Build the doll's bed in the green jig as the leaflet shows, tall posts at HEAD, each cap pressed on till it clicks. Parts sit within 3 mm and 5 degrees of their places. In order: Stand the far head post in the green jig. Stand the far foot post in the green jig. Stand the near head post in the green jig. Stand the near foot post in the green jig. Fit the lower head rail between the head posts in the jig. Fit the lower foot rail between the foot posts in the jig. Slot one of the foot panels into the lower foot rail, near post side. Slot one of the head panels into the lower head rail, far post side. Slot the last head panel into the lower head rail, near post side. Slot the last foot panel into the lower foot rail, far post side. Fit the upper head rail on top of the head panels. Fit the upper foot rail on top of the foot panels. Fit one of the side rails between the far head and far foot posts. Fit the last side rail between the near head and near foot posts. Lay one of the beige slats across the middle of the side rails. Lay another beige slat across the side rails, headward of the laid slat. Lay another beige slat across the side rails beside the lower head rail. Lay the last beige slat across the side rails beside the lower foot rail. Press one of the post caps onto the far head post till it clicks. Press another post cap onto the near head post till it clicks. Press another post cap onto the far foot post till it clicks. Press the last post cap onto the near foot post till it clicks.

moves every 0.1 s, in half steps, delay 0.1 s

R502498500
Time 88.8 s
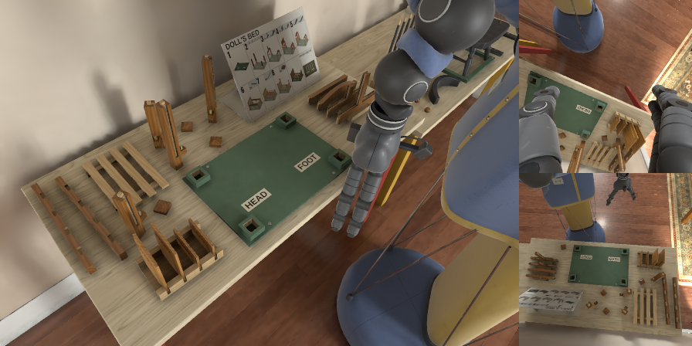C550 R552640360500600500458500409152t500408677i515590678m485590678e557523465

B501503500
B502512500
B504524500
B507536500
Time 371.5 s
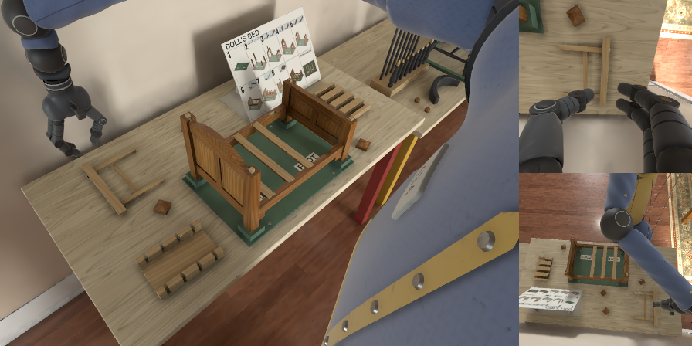C550 R381682426497600495427495432038t500469677i515530678m485530678e484552437

R502608498
R504598499504502501500
R504582499
R504562499502500502500e484542470
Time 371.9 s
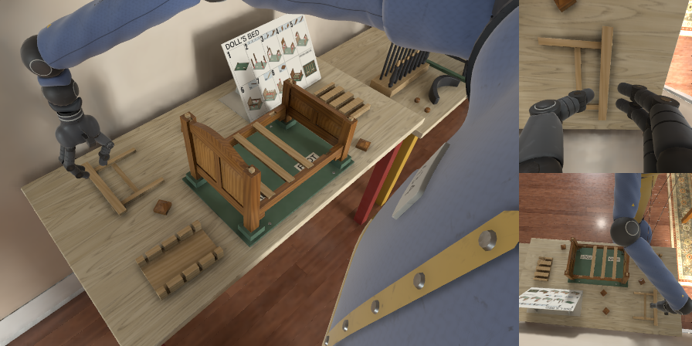C550 R380705426497600496427495432038t500469677i515530678m485530678e479566429

R504542497
R504524497
R504512499
R502502498
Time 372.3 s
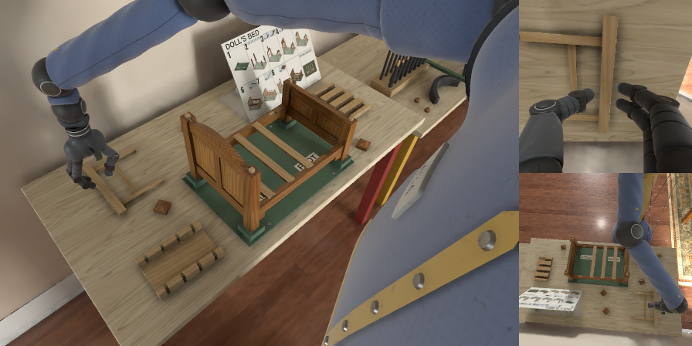C550 R380715426497600497427496432038t500469677i515530678m485530678e477572426

hold
hold
hold
hold
R499522494
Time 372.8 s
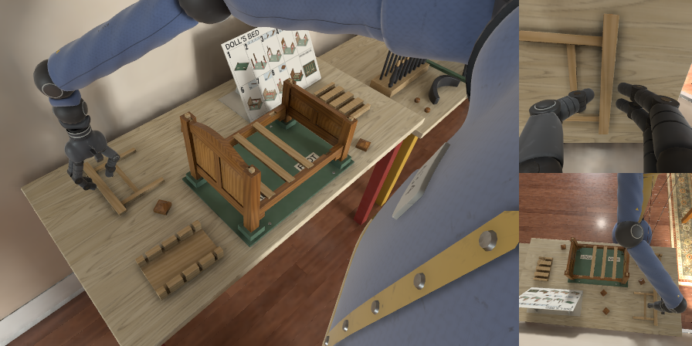C550 R380717426497600497427495432038t500469677i515530678m485530678e477573425

R495544493
R497548492
R500536498
R504520497
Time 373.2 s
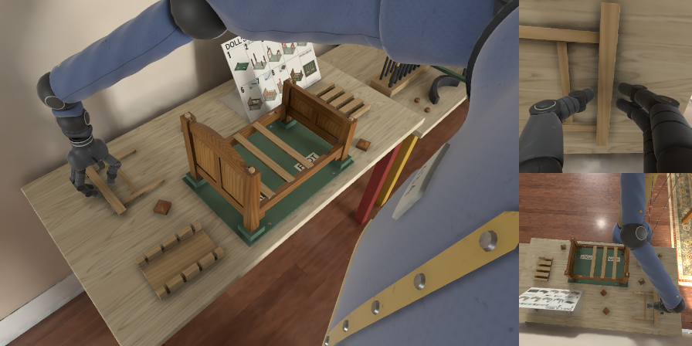C550 R379725425497600497427495432038t500469677i515530678m485530678e475579420

R504504497
hold
Rt500504500i500496500m500495500
Rt500505500i500495500
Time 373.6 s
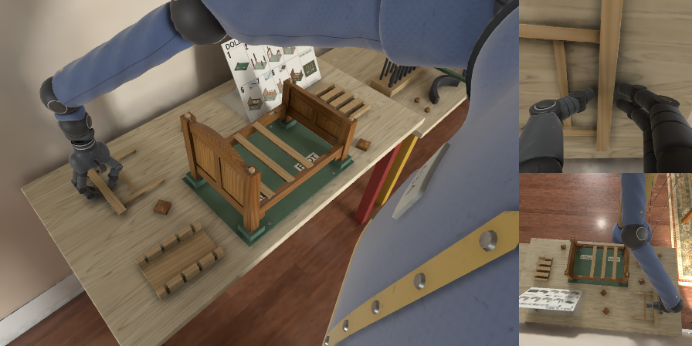C550 R379727425497600497427495432038t500469677i515530678m485530678e475581419

Rt500505500i500495500m500495500
Rt500505500i500495500m500495500
Rt500505500i500495500m500495500
Rt500505500i500495500m500495500
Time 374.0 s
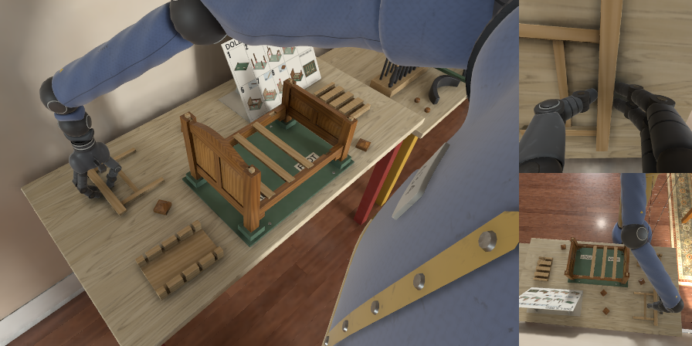C550 R379728425497600497427495432025t500476677i515523678m485523678e474581419

Rt500501500i500499500m500499500
Rt500509496i500494497m500493497
Rt500517493i500487495m500486495
Rt500523490i500482493m500482493
R502492498
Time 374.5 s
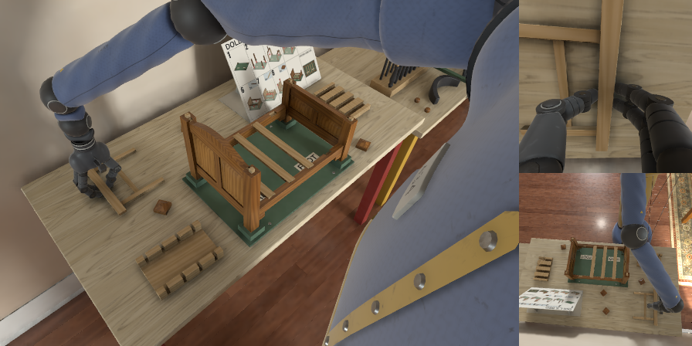C550 R379727425497600497427495432021t500478676i515521678m485521678e475581419

R502480498m500482493
R502462498500496500500
R506442499500486500500
R513430504500474500500e506450527
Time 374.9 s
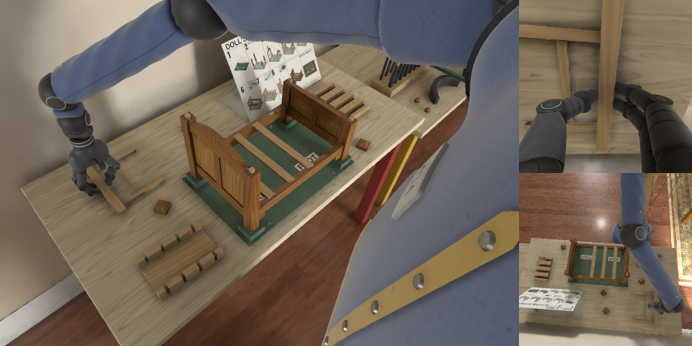C550 R379724426497600497428495431020t500479676i515521678m485521678e475578421

R522426515500468500500e508442533
R529432522498464498500
R538442531498462498500
R545452534498462500500
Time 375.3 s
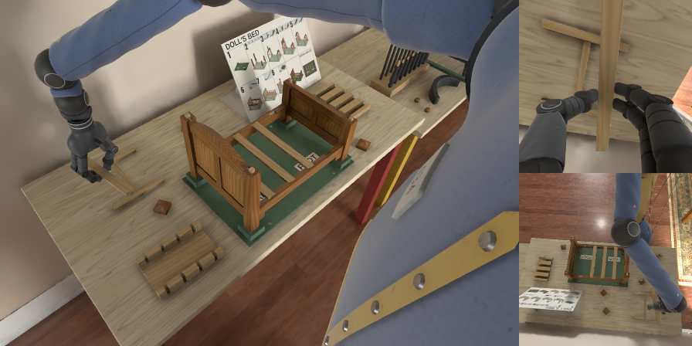C550 R383709429497600496445495417020t500479676i515521678m485521678e480565431

R550458540498462500500
R554466545500462500500
R557474547500464498500
R561478550498464498500e532474526
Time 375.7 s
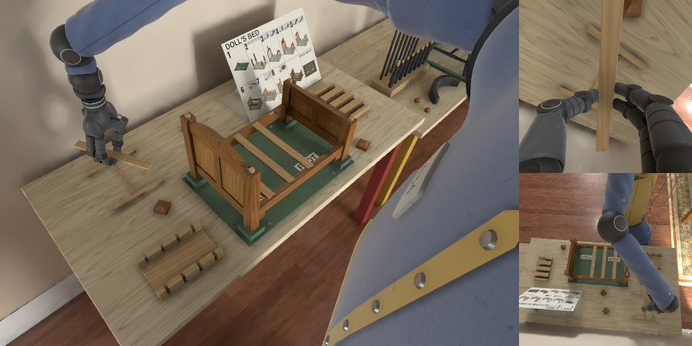C550 R393701438498600495471494404020t500479676i515521678m485521678e489555440

R563482552498462500500e534476528
R566486558500462500500e536478526
R568490556500464498500
R568490556498464498500e541502523
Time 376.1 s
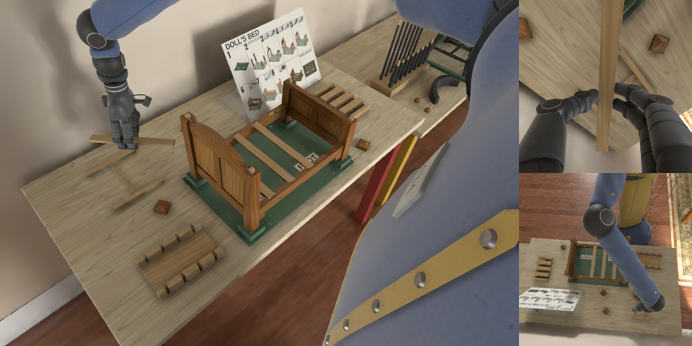C550 R407698451500600494499494400020t500479676i515521678m485521678e499548448

R568490554498462500500e544502525
R571492551500462500500e545496522
R570490543500464498500e547506520
R572492539500464498500e545506518
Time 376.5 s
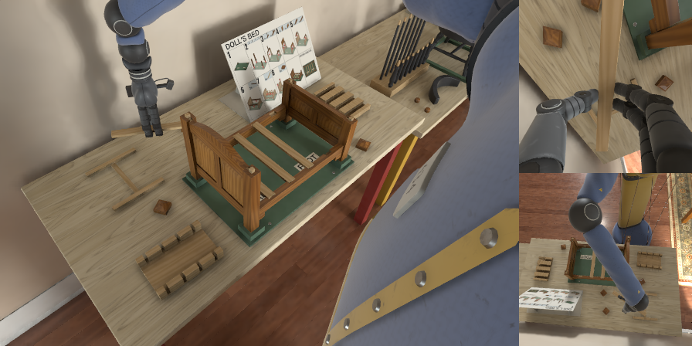C550 R420697462501600492524492403020t500479676i515521678m485521678e510546454

R571492537500462498500e545500516
R571492533500462498500e548504516
R572494527498464498500e548506516
R572492525498464500500e543496517
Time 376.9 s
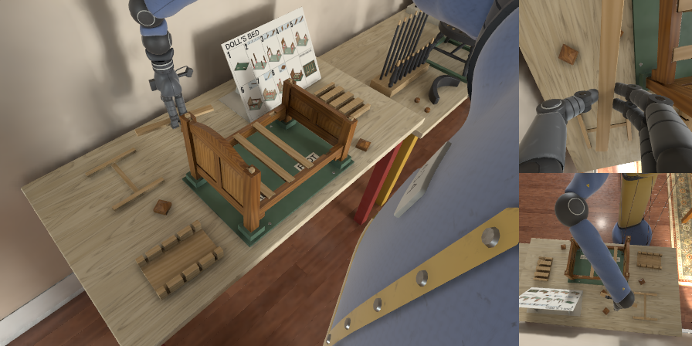C550 R437695472505600493553492416020t500479676i515521678m485521678e522545460

R573492521500464500500e546492514
R575492516500462498500e552504513
R578496512500462498500
R578496510500464498500
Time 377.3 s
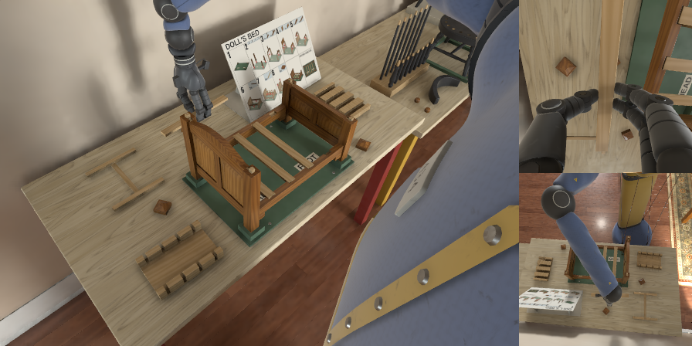C550 R453694477507600494575491434020t500479676i515521678m485521678e535543464

R575494504500464498500
R579496500500462498500e562508510
R578494498500462498500
R580496495500464498500
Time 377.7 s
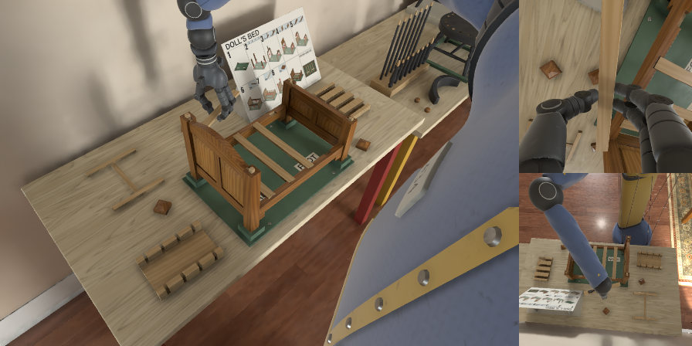C550 R470694479509600496590490458020t500479676i515521678m485521678e549542467

R577496490500464498500
R579496488498464498500e571510503
R581496485498462498500e575514502
R584498483500462498500e576512498
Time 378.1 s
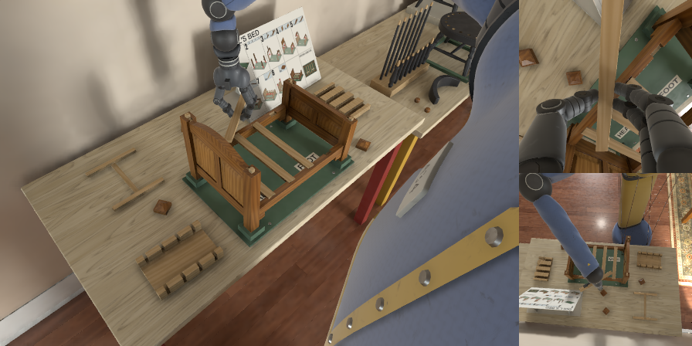C550 R485694479510599498598489481020t500479676i515521678m485521678e565542469

R580498481500464498500e576512498
R580498481500464498500e572504495
R580498481500462498500e572500493
R580496481500464500500e569492491
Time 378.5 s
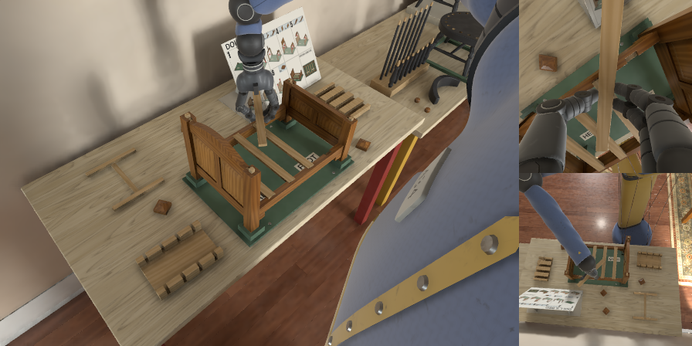C550 R505694475511599501598488513020t500479676i515521678m485521678e583544468

R582502481500464498500e571498489
R578498482500464498500e571494489
R572502482500464500500
R566508483500464500500
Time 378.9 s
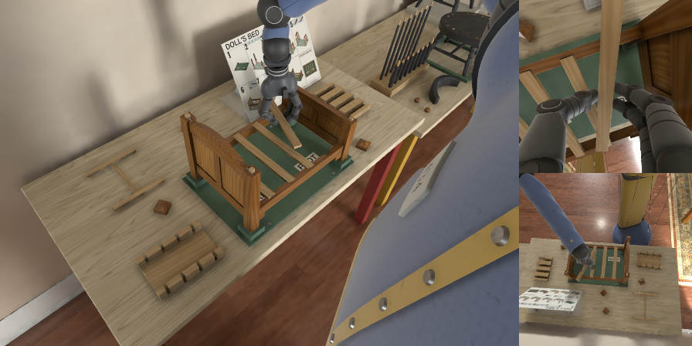C550 R522694473511599505591488540020t500479676i515521678m485521678e599542466

R553512487500470498500
R539516491500476498500
R523516493500480500500
R516516496502484500500
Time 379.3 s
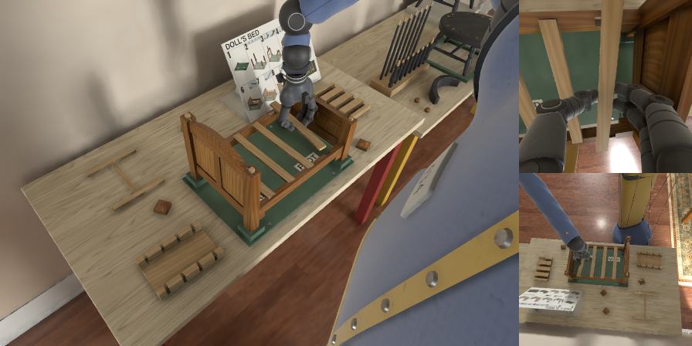C550 R534698470510599507579487560020t500479676i515521678m485521678e609542464

R508512497502490500500
R505508495500494500500
R501504496500496500500
R502502498
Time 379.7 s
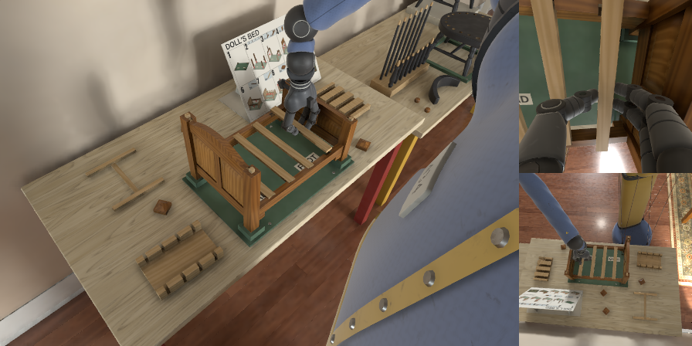C550 R536701470510599508573487567020t500479676i515521678m485521678e609543464

hold
hold
hold
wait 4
R499498496500498500500
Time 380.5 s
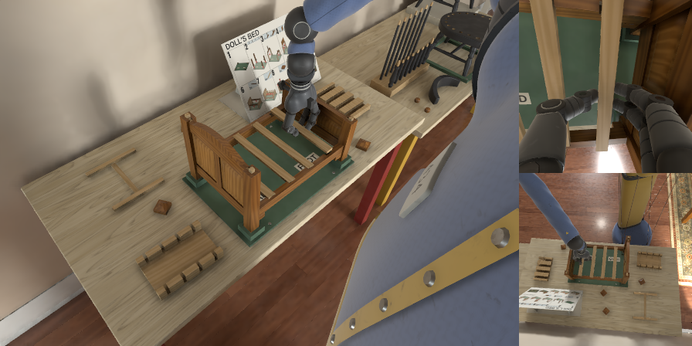C550 R536702470510599508573487567020t500479676i515521678m485521678e609543464

R497498496500496500500
hold
hold
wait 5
R500500498
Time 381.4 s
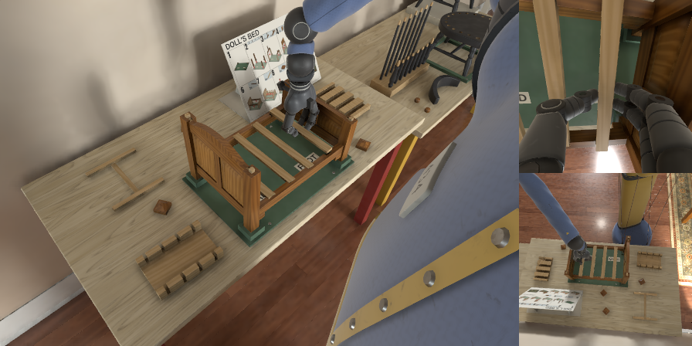C550 R536702470510599508572487569020t500479676i515521678m485521678e609543464

R500504498
R500504498
R502504498
R502506498
